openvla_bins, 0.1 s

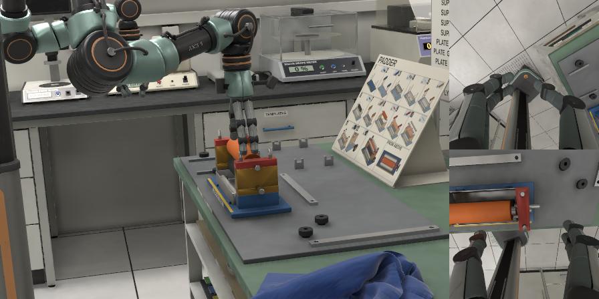R 34 -20 1559, 6 97 23, 19 21 -96, 126, tips 0 -73 146, 12 72 148, -12 72 147. L -258 -166 2136, 5 97 23, 91 5 -42, 32, tips 0 25 146, 12 -24 147, -12 -24 147. Base. Camera 1332, -5 -97 -23

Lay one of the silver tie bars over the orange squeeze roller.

129 128 128 128 126 128 255 128 130 128 128 126 128 128 126 128 128 128 128 128 128 128 65 128 128 128 128 128 128 128 128 128 128 128 128
